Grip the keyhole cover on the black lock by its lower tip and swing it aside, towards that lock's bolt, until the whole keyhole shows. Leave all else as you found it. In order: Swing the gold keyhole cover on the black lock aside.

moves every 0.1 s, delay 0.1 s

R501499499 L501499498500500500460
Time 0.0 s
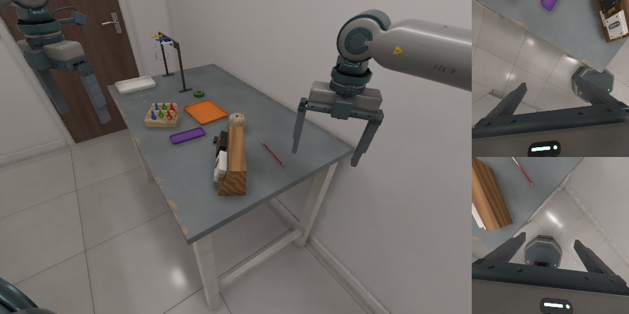C541 R554586353500600500594500465128e617527296 L403570375500600500594500465128e361505300

L502500499501501499460
L505502500502502497460
R500499498 L509505501505504494460
L513508503507506492460
L517513504510507489470
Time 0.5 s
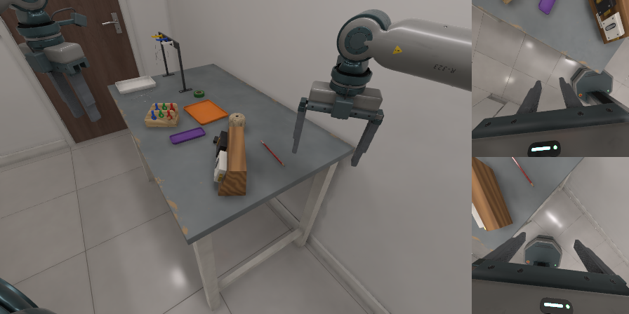C541 R554586353500600500594500465128e617527296 L404571375503600502593498463048e360507299

L521516505511509487500
L525519506512510485500
L527520506513511485500
L529522507513511485500
L530523507514511485500
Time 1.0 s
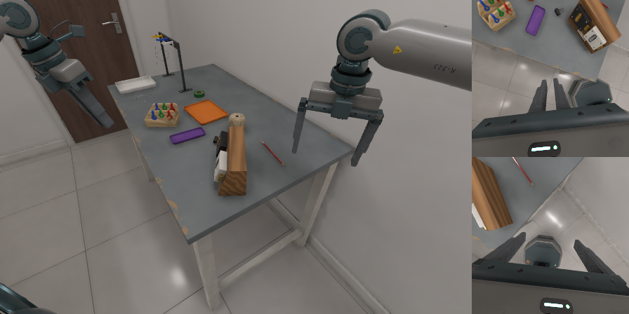C541 R554586353500600500594500465128e617527297 L413578378522596516586488451018e351525297

L532525508514512485500
L534527508514512485500
L535528510513512486500
L537529510513513487500e502546499
L539530512513513487500e505532503
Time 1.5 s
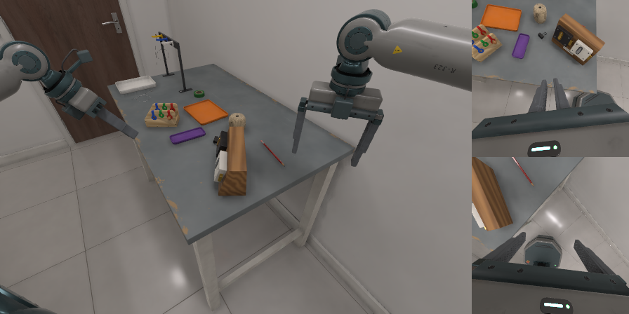C541 R554586353500600500594500465128e617527297 L426589382545585527573482434018e348555296

L542532514513514488500e507534506
L544533517513515488500e515549513
L546533519512516489500
L549533522511517490500
L551532524510518491500
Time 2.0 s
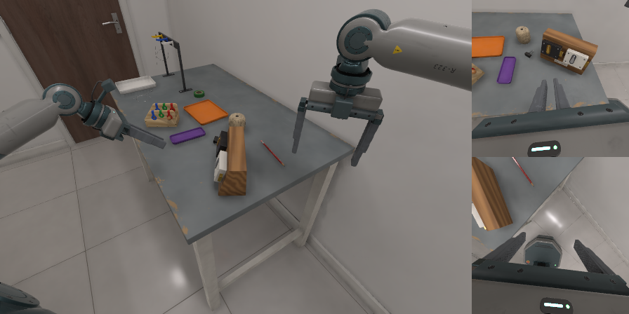C541 R554586353500600500594500465128e617527297 L445604390567569529552485416018e352573300

L550529525509518493500
L546524524508517494500
L538518520507515496500
L529513515505511497500
L519507509503507498500
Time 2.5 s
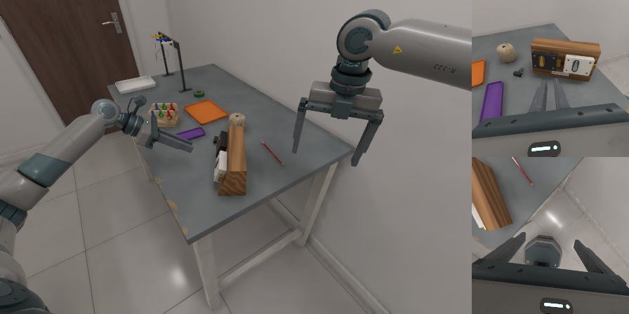C541 R554595352500600500593500464128e617536295 L463624399579559518528491404018e371605313

L510503505
hold
hold
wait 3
L500498498
L500497497
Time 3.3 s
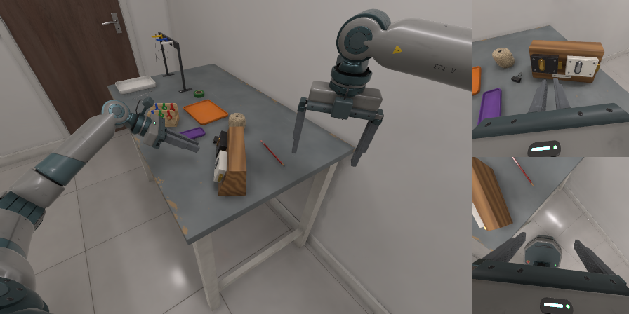C541 R554586353500600500594500465128e617527296 L467617402580558516524492403018e376600317

hold
hold
hold
L501499500
L506502503501503500500
L513505509502506499500
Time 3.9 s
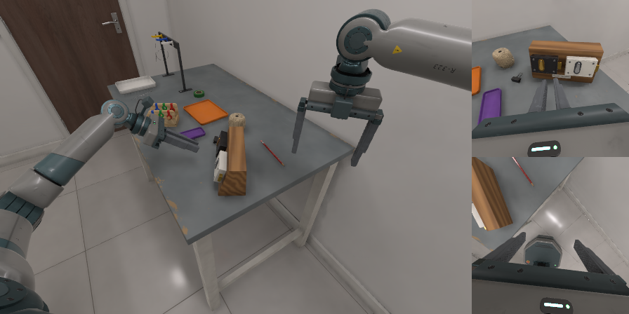C541 R554586353500600500594500465128e617527296 L467617401580558516524492403018e376599317

L521509515503510498500
L526510520504512498500
L528510519504512498500
L525507517503511499500
L519505512502508499500
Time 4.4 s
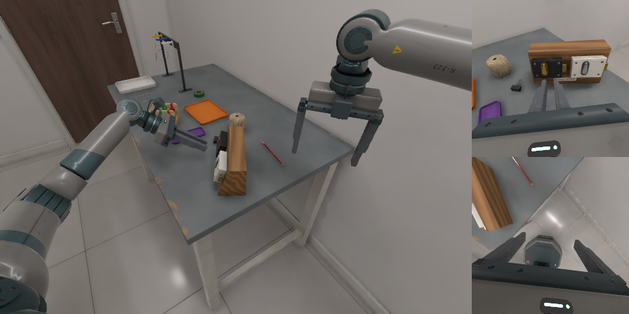C541 R554586353500600500594500465128e617527296 L474620408583555507511496401018e388602326

L513502508502506500500
L508501503
hold
hold
L500499499
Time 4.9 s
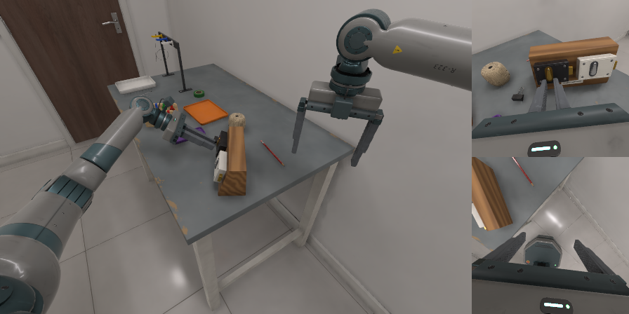C541 R554586353500600500594500465128e617527296 L480622411584554501502498400018e397602331

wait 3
L501499499
L502499499
L503500499
L504500499
L504500499
L504500499
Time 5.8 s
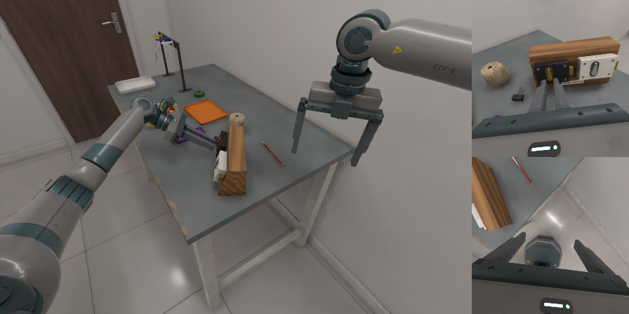C541 R554586353500600500594500465128e617527296 L480623412584555501503498400018e397602332

L503500499
L504500499
hold
L504500499
L501499498
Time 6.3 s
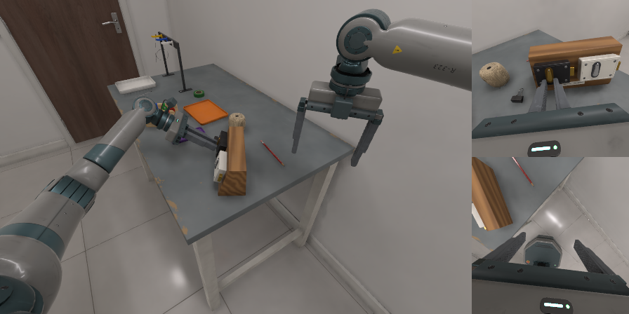C541 R554586353500600500594500465128e617527296 L481623412584555501503498400018e398603332

hold
L500498498
hold
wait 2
L501499499500500500497
hold
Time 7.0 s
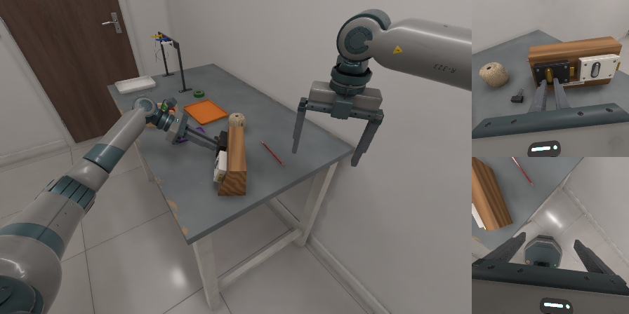C541 R554586353500600500594500465128e617527296 L481623412584555501503498400018e398603332

hold
L501499499500500500497
hold
hold
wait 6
L502499497497498500500
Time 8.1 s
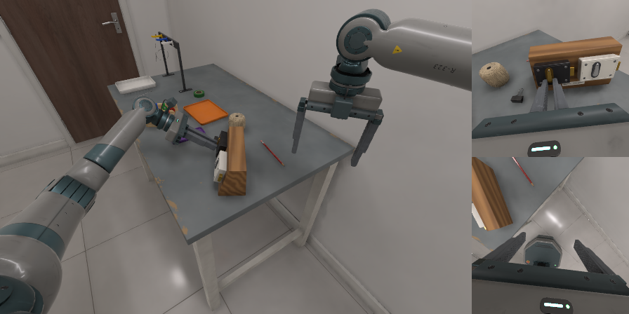C541 R554586353500600500594500465128e617527296 L481623412584554501503498400014e398603332

L502499496493497500500
L502498494487495500500
L502498493483494500500
L502498492481493500500
L502497492481493500500
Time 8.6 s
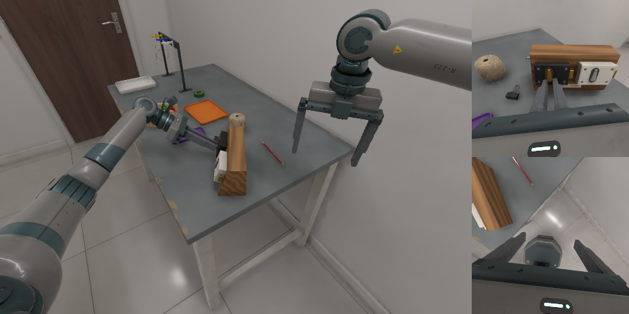C541 R554595352500600500593500464128e617536295 L482632410584554498507486401014e398611332

L502497492481493500500
L502497492481493500500
L502496492480493500500
L502496493480493500500
L503495493480493500500
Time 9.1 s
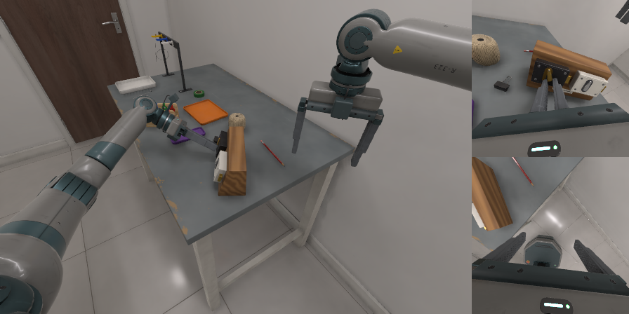C541 R554595352500600500593500464128e617536295 L482631407585553491518456412014e399610333

L503495493481493500500
L503495494481493499500
L503495494481493499500
L503494494481493499500
L503494494481493500500
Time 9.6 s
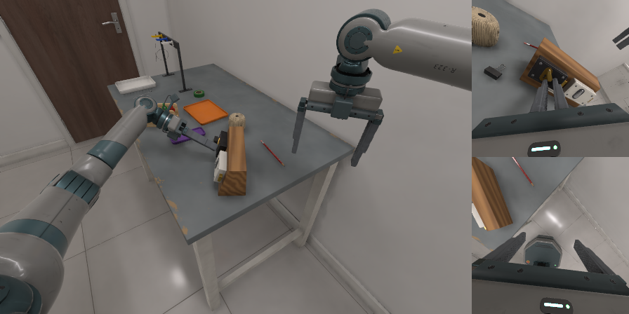C541 R554595352500600500593500465128e617536295 L483630405586549485526434430014e400610334

L503494495484495500500
L502495496488496500500
hold
hold
hold
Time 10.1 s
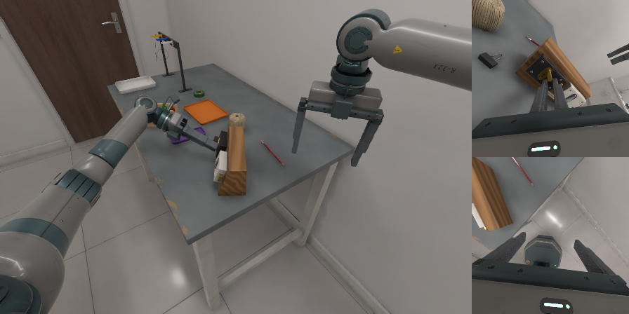C541 R554595352500600500593500464128e617536295 L483629404587546482530422445014e401609335

hold
L501498499500500500506
hold
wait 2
L499498499
L496496498
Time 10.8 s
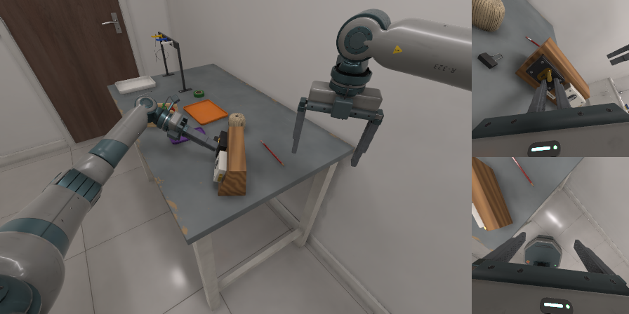C541 R554586353500600500594500465128e617527296 L483619405587546482530422446020e401600335

L490492498500500500510
L485487498
L480481499500500500540
L476473499500500500540
L473467499500500500521
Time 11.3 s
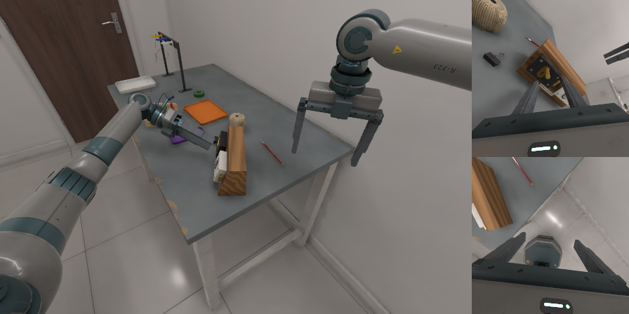C541 R554586353500600500594500465128e617527296 L478615405587546482530422446070e399599335

L473464498
L476466498e488481502
L482472498
L489481498
L495490498
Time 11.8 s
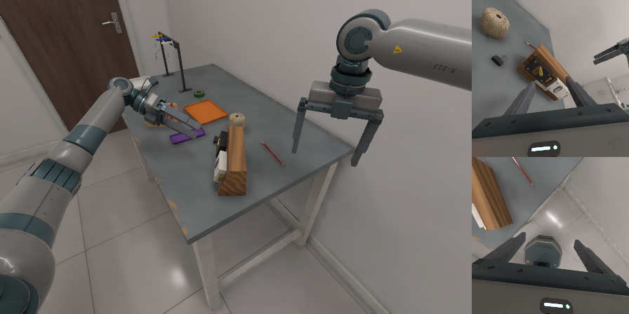C541 R554586353500600500594500465128e617527296 L468603405587546482531422446080e393592335

hold
hold
L500498499
hold
hold
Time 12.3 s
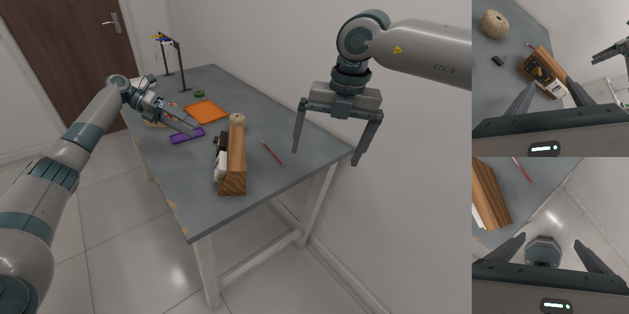C541 R554595352500600500593500464128e617536295 L467610404587546482530422446080e392599335

hold
hold
hold
hold
hold
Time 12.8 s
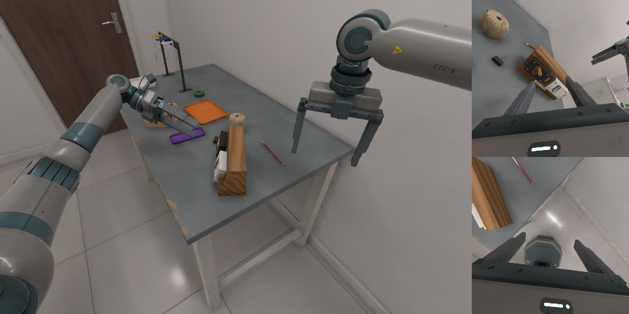C541 R554595352500600500593500465128e617536295 L467610404587546482530422446080e392599335

hold
hold
hold
hold
hold
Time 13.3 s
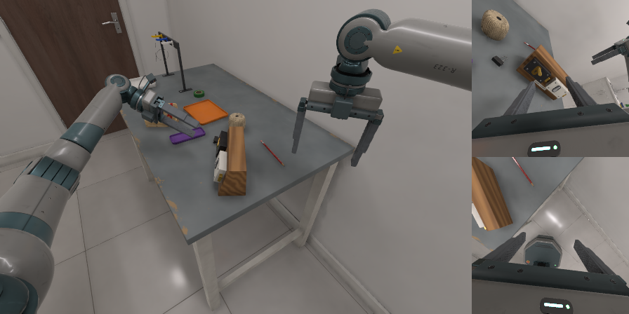C541 R554595352500600500593500465128e617536295 L467610404587546482530422446080e392599335

hold
hold
hold
hold
hold
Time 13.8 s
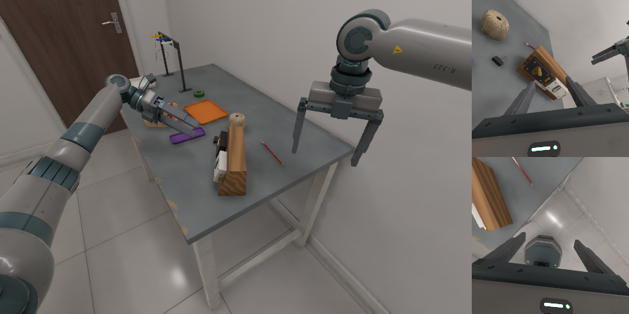C541 R554595352500600500593500465128e617536295 L467610404587546482530422446080e392599335

done
